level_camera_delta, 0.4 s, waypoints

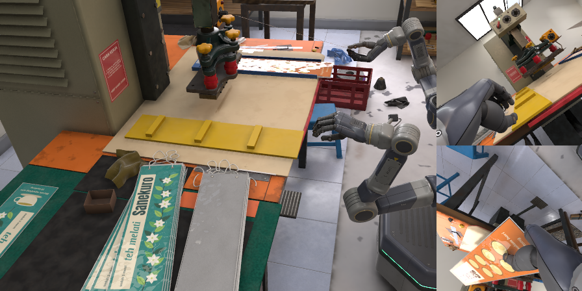R 479 746 1611, -94 -14 31, -19 97 -17, 0, tips 16 43 124, 22 55 125, 4 53 125, -12 50 121, -28 51 109. L 249 747 1035, -68 64 35, 57 76 -29, 17, tips 15 -31 124, 21 -63 125, 4 -63 125, -12 -64 122, -27 -65 109. Base. Camera 1580, -5 59 80, 100 9 0

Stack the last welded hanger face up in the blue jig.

R472510467515497501500t500516493i499488495m500496498r500498499l500500500 L500500500500500500501t500499500i500499500r500500500l500500500 B500500500
